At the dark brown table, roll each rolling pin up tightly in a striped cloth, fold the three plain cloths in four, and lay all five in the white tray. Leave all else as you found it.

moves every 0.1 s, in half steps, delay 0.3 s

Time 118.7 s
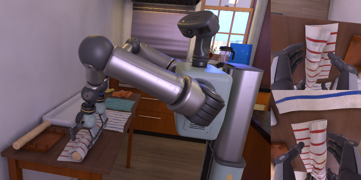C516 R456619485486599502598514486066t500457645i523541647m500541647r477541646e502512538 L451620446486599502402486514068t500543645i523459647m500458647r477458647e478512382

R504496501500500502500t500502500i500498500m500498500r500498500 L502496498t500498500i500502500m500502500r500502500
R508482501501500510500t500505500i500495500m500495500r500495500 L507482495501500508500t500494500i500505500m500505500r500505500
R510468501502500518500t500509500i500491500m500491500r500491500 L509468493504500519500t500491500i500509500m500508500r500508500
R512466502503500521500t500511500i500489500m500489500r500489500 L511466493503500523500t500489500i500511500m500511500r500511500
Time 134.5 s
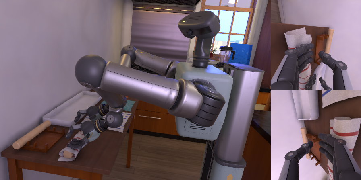C516 R434617486418556511556583492014t500484645i523516647m500515647r477515646e496525534 L438619443418556511445417508014t500517645i523485646m500485647r477485647e473527387

R483508504501500506500e498526512 L481504504499500504500
R483508504501500506500e497524508 L481504504501500504500
R483508504501500506500i500503500m500501500e498514502 L482504502
R484508502501500506500 L482504502502500502500
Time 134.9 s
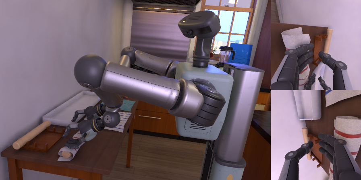C516 R430617487417554512553584492015t500484645i523515647m500516647r477515646e496528536 L434618443417555511446416508013t500517645i523486647m500485647r477485647e473527385

R486508502501500506500r500504501 L482506502499500504500m500496501r500497500
R485508504501500506500m500500499 L484506502
R485508504501500506500 L483506504501500504500
R486508502501500506500 L484506502i500494502
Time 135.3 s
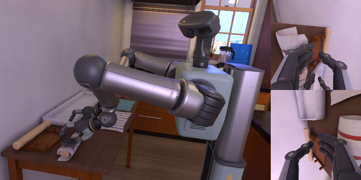C516 R426617487415552512551586492015t500484645i523515647m500516647r477516647e496529536 L430618444416553511447415507013t500517645i523486647m500486647r477486647e473527384

R486508502503498508500r500502500e498512500 L484506502m500496501
R485508504i500502500r500501500e499520506 L483506504500500502500m500496501r500496501e496516487
R485510504501500506500i500502500e499522508 L483506504499500504500i500495501e498522482
R483510504501500506500r500501500e498516502 L484506502501500504500e500514486
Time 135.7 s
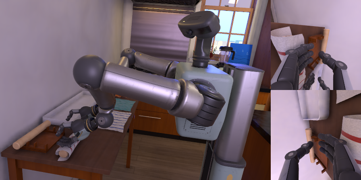C516 R422617488414549512549587493014t500484645i523515647m500515646r477517647e495530536 L426618444415552511449414507014t500517645i523485647m500485647r477486646e473527383

R483508504501500506500r500501500 L484506502i500496500
R485508504501500508500r500500499 L481506504501500504500
R486508502e496510497 L481506504m500497500r500497501e499512494
R481508504501498506500r500501501e498514500 L481506504501500504500e497516490
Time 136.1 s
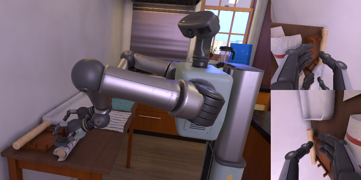C516 R418618488413547513546588493014t500484645i523516646m500515646r477517647e495532537 L421618445414550512450414507014t500517645i523484648m500484647r477485646e473529381

R479510503501498506500i500501500e498514500 L479506503m500498500e497516492
R481508504501500506500m500499500e497512496 L481506504499500504500i500497500r500499500e498512498
R481508504r500506502 L479506503499500506500m500499500
R481502504501500504500i500500501r500507503 L481506504i500498500
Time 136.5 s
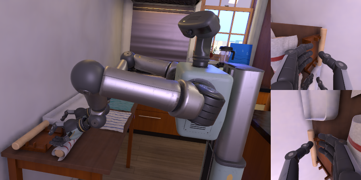C516 R414619489411543513543590494015t500484645i523516647m500516646r477512645e495534538 L417618445413549512452413506015t500517645i523484647m500484647r477484647e472531379

R483492504r500509503e500504500 L479506503501500504500i500499500r500500501e498510500
R484482502i500499500r500510503e505506511 L479506503501500506500m500499500r500501500e499516496
R488478502r500508502e504504515 L479506503501500506500m500500501e500516498
R492474501r500505502e505500511 L481508504i500499500m500501500e498514502
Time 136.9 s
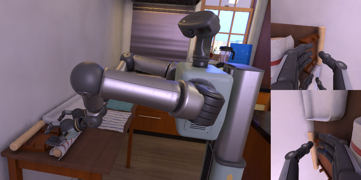C516 R410619490410541513540591494014t500484645i523516647m500515646r477511645e495535537 L412618446413547512453412507015t500517645i523483647m500484647r477484647e472531378

R498474500r500498500 L484506502501500504500i500499500e499506506
R500478498r500496499 L490502501i500499500
R502490500r500495498 L496500501501500504500
hold
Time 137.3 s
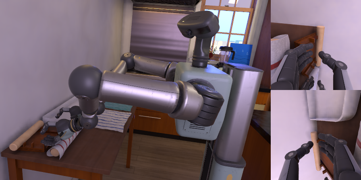C516 R408614490410541513540591494014t500484645i523515647m500515646r477520648e496535540 L407620447412546512455411506015t500517645i523485646m500484647r477484647e472534378

Li500498501
hold
L500500500
R504494501498500498500t500497500i500502500m500502500r500502500 L500496500t500502500i500495501m500498500r500498500
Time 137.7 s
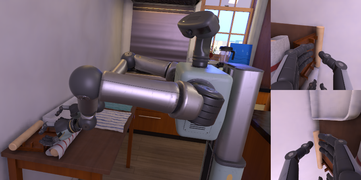C516 R408613490410541513540591494014t500484645i523515647m500515646r477515646e496534540 L406620447411544512456410506014t500517645i523486646m500484647r477484647e472534378

R514474504498500488500t500494500i500505500m500506500r500505500 L500484500500500500500t500506500i500490501m500495500r500495500
R523454511497500479500t500491500i500509500m500509500r500509500 L502472500500500498500t500509500i500486501m500491500r500491500
R532450514497500475500t500489500i500511500m500511500r500511500 L504466501501500496500t500511500i500487500m500489500r500489500
R538456517498500473500t500491500 L504468501499500494500t500512500i500490500m500488500r500488500
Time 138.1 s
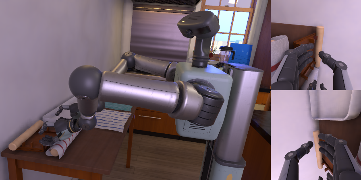C516 R409611490411544512544590494017t500482645i523517647m500517646r477517646e497533542 L406619447411544512456410506018t500518645i523482647m500483647r477483647e472533378

R540462519497500475500 L500474502497502492500t500513500i500491500m500488500r500488500
R543468524497502475500 L497476506497502490500t500513500i500491500m500488500r500489500
R551472529496502473500m500501500e527468526 L495478509498500488500t500509500
R556474532496500473500e531468528 L494480511498500484500
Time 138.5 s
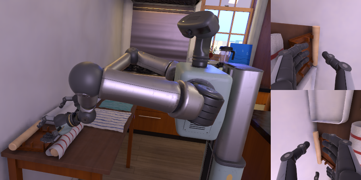C516 R416602494421560511559580492038t500472645i523527647m500527646r477527646e503526549 L406612447413549512452413507043t500531645i523469647m500470647r477470647e473530376

R560474532497500475500 L494478513499500480500
R562476533497500475500 L494478515497500479500
R564480535497500475500 L490482517497500479500
R564484535496500473500 L489484519497500477500
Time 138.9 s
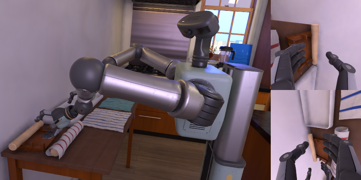C516 R428596501434574509574567489040t500470645i523528647m500528646r477528646e510519556 L404608450420559511441419508059t500539645i523462647m500462647r477463647e474526376

R562486533496500473500 L490486517497500479500
R561488530497500475500e534476521 L490488517496500481500
R559492528497500475500e533468512 L488490513498500482500
R557494526497500475500e529468508 L488492511498500484500
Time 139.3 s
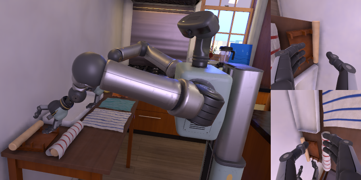C516 R442593509449586507585551488040t500470645i523528647m500528646r477528646e518517563 L402605454431571510429430510060t500539645i523462647m500462647r477463647e474524381

R555496524498500473500e525474507 L488494511498500486500
R553498523498500473500e521482507 L490494513498500486500
R551498523495500475500e520480503 L487494510498500488500
R552498521495500475500e518482502 L487494510498500488500
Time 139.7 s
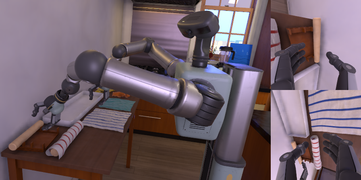C516 R455592515466594505593534487040t500470645i523528647m500528646r477528646e526510566 L399604457441580508421440511060t500539645i523462647m500462647r477463647e474523387

R554496521497500475500e512490502 L489496509498500488500
R552498521498500473500e508496503 L489498509500500488500
R550498519498500473500e508490499 L487498508500500488500
R546498516497500477500e509484495 L487498508499500490500
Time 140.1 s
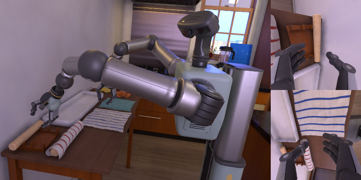C516 R467592520484599502598516486040t500470645i523528647m500528646r477528646e531506568 L396603460449586507415449513060t500539645i523462647m500462647r477463647e474524395

R527496508498500488500e503488494
R510498499
R503498496 L503498496
hold
